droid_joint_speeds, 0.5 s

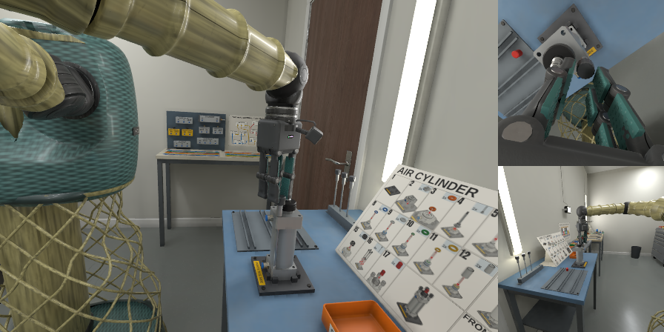R joints 122 74 58 119 97 85 98, 604 -412 220, 0 0 -100, -82 -57 0, 26. Torso joints 712. Base. Camera 471 -862 376, 16 96 -22, 99 -15 6

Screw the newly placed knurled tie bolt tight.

[-0.02, 0.07, 0.05, 0.01, -0.01, 0.06, -1.90, 0.77, -0.005, 0.000, 0.000, 0.000]
